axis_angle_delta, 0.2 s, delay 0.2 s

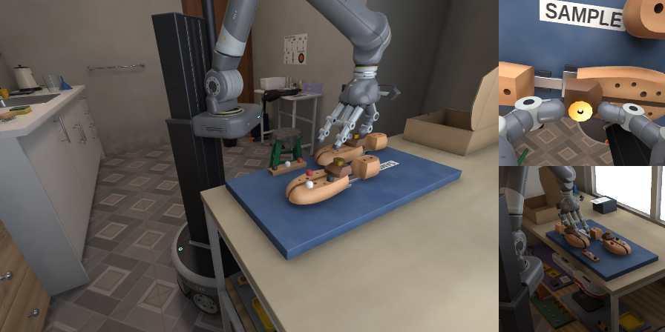R 545 -87 91, 0 0 -100, -62 -79 0, 36, tips 0 -31 158, 30 118 163, 0 28 160, -30 119 162. Base. Camera 497 -854 343, -34 83 -43, 93 36 -5

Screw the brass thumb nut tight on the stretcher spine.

position: 0.1 0.0 0.0; rotation: 0.01 0.00 1.00 46.1; gripper: 3.6; thumb: 0.0 0.0 0.0; index: 0.0 0.7 -0.6; middle: 0.0 0.1 0.0; ring: 0.0 0.5 -0.4
base: 0.0 0.0 0.0
